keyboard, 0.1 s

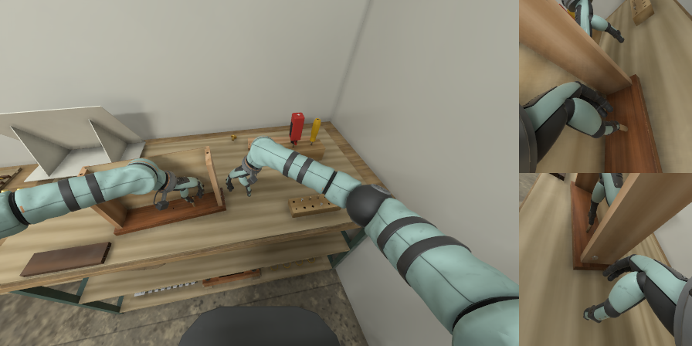R -70 509 393, 5 98 -19, -89 13 44, 62, tips 12 2 105, 18 76 105, 4 77 105. L -222 512 367, 1 100 0, -71 1 -71, 17, tips 13 -24 104, 18 -54 105, 3 -55 105. Base. Head 0 42. Camera 580, 0 73 69, 100 0 0

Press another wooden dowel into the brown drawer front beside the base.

R> x1 L> x1
